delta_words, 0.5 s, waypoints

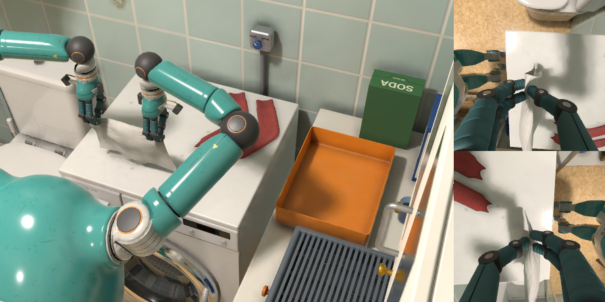R -223 1152 1166, 0 100 -3, -38 -3 -93, 0, tips 0 -7 144, 12 9 145, -12 11 144. L -410 1152 1241, -1 100 -3, 38 3 92, 0, tips 0 5 145, 12 -11 145, -12 -11 145. Base. Camera 2181, -2 72 69, 100 3 0

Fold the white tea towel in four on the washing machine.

R left 1 up 14 near 105 tipnear 5 tipleft 2t500526484i500480490m500481491 L left 5 up 12 near 104 tipnear 5 tipleft 2t500471481i500520491m500522490 B500500500
